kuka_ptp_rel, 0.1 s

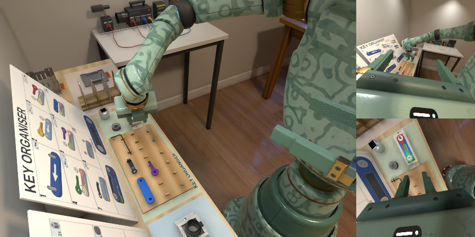R joints 70 53 -83 93 100 -115 4, 458 -385 71, -8 -35 -93, -97 24 -1, 33. L joints 22 28 -20 143 -120 65 -42, 341 17 354, 22 -97 -7, -97 -21 -12, 110. Torso joints 367. Base. Camera 613 134 577, -37 -63 -69, -87 50 1

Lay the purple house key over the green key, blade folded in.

R: PTP_REL {A1 0.53, A2 -0.80, A3 -0.08, A4 -1.51, A5 2.68, A6 0.27, A7 6.18}
R: GRIP(38.6)
